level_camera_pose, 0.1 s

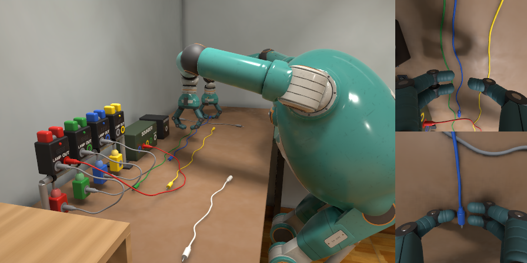R 65 414 1630, 1 99 16, -98 -2 21, 19, tips 0 -19 130, 12 17 130, -12 17 130. L -41 356 1219, -4 99 -13, 95 0 -30, 20, tips 0 19 130, 12 -18 131, -12 -18 130. Base. Camera 414, 0 29 96, 100 0 0
R516603657501599516402498521019t500500500i500500500m500500500 L490589555496599487595500470020t500500500i500500500m500500500 B500500500

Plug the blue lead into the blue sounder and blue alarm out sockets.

R516604657502599516402498521018t500502500i500498501m500498500
